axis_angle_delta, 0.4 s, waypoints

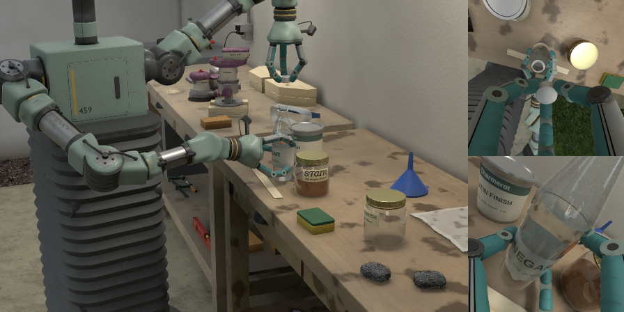R 356 435 77, 7 97 -23, 100 -7 0, 69, tips 0 -47 147, 33 19 146, -36 21 146. L 359 434 295, 1 0 -100, 83 56 1, 23, tips 0 20 146, 17 -9 146, -17 -10 146. Camera 1903 -570 664, -84 46 -30, 48 87 -2

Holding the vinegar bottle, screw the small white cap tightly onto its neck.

right position: 0.1 0.0 -0.1; rotation: 0.54 0.84 -0.10 0.1; gripper: 5.4; thumb: 0.0 1.5 -0.2; index: -0.6 -1.1 -0.2; middle: 0.3 -1.0 -0.2
left position: -1.1 0.7 -1.9; rotation: 0.04 0.17 0.98 3.5; gripper: 0.9; thumb: 0.0 -1.0 -0.4; index: -1.1 0.7 -0.6; middle: 1.2 0.8 -0.6
